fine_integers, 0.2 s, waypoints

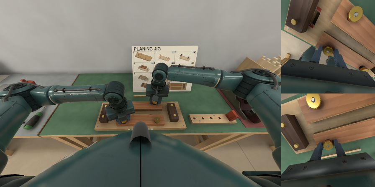R 433 -83 64, -1 0 -100, 3 100 0, 38. L 319 85 67, 0 0 -100, 35 -94 0, 38. Base. Head 0 49. Camera 107 0 510, 66 0 -75, 0 -100 0
43300,-8306,6445,-435,-31308,-40,3785,31889,8500,6664,30891,5530,37,3818,0,0,0,-7,8507

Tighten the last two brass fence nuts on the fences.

43300,-8300,6445,7284,-30449,2,3785,31887,8499,6664,28585,12966,49,3818,18,15,-2,-4,8505
